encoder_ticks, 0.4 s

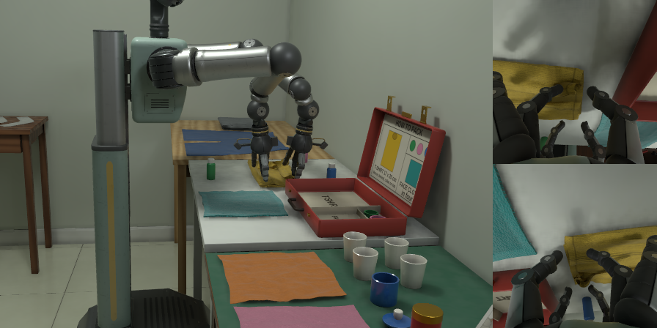R joints 100 26 -114 126 -68 -12 101, 413 -99 824, 13 2 -99, 8 100 3, 37, tips 0 -29 145, 23 102 129, 0 26 146, -23 102 129. L joints 101 -16 -126 61 -62 35 -103, 527 -103 825, -14 1 -99, -7 -100 0, 37, tips 0 29 145, 23 -103 129, 0 -26 147, -23 -103 129. Torso joints 680. Base. Camera -22 -1912 1312, 19 95 -24, 98 -19 3
3186,2347,746,3482,1270,1909,3202,37,0,-29,145,23,102,129,0,26,146,-23,102,129,3198,1861,618,2745,1346,2443,872,37,0,29,145,23,-103,129,0,-26,147,-23,-103,129,680,0,0,2048

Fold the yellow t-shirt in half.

3158,2357,730,3467,1298,1872,3174,37,0,-28,145,23,103,129,0,26,146,-23,102,129,3156,1846,623,2696,1315,2422,836,37,0,29,145,23,-103,128,0,-26,147,-23,-103,129,680,0,0,2048
